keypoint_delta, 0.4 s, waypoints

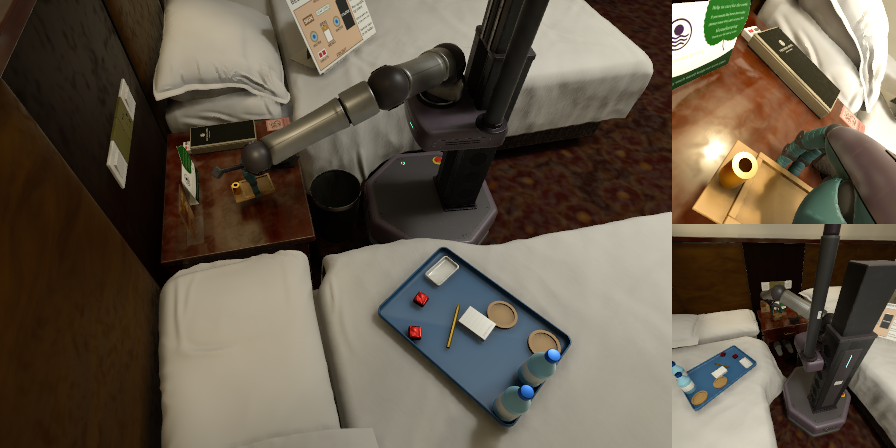R -256 913 825, 0 100 1, -38 -1 93, 67, tips 15 2 125, 24 84 125, 7 84 125, -10 43 56, -22 42 51. Base. Camera 1546, -1 80 59, 100 1 0

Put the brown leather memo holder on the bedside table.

R457546538484500508519501488t501516500i499492499m500491499r500500500l500500500
